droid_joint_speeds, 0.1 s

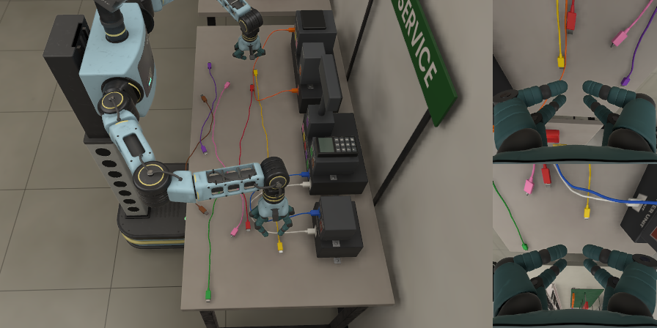R joints 96 69 -97 79 77 -91 7, 504 -507 174, 2 -26 -96, 100 6 0, 17, tips 19 -17 109, 19 17 109, -19 21 131, -19 -21 131. L joints 90 52 -98 106 80 -95 60, 456 268 120, -3 25 -97, -99 -10 0, 17, tips 19 17 109, 19 -16 109, -19 -21 131, -19 21 131. Torso joints 741. Base. Camera 411 -969 1270, 2 53 -85, 100 -3 1

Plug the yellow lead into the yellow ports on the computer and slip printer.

[0.00, -0.02, 0.00, -0.02, 0.00, 0.00, 0.00, 0.84, 0.000, 0.000, 0.000, 0.000, 0.000, 0.000, 0.000, 0.000, 0.000, 0.000, 0.000, 0.000, 0.00, -0.01, 0.00, -0.02, 0.00, 0.00, -0.01, 0.85, 0.000, 0.000, 0.000, 0.000, 0.000, 0.000, 0.000, 0.000, 0.000, 0.000, 0.000, 0.000, 0.000, -0.010, 0.040, 0.00]
